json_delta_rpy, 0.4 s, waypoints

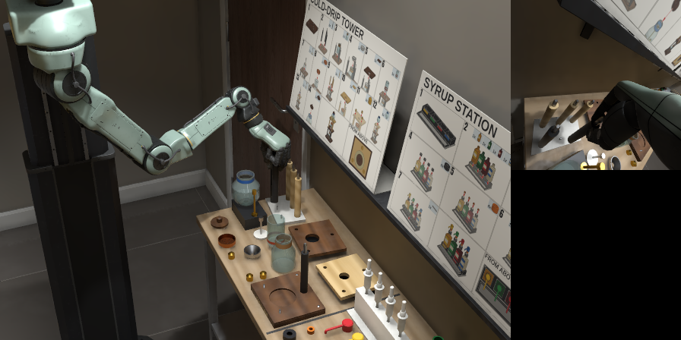R -38 639 204, 0 0 -100, 73 68 0, 7, tips 19 37 148, 21 72 150, 8 53 77, -14 51 68. Base. Camera 1899 -165 1520, -79 30 -54, 36 93 -1

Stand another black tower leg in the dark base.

{"arm": {"position": {"x": 98.3, "y": -77.4, "z": 70.0}, "rotation": {"roll": -0.3, "pitch": -0.1, "yaw": -0.4}, "grip": 0.00, "thumb": {"thumb_x": 2.1, "thumb_y": 14.7, "thumb_z": -4.5}, "index": {"index_x": 3.0, "index_y": -14.9, "index_z": -5.0}, "middle": {"middle_x": -0.1, "middle_y": 0.0, "middle_z": -0.2}, "ring": {"ring_x": 0.0, "ring_y": 0.0, "ring_z": -0.1}}}
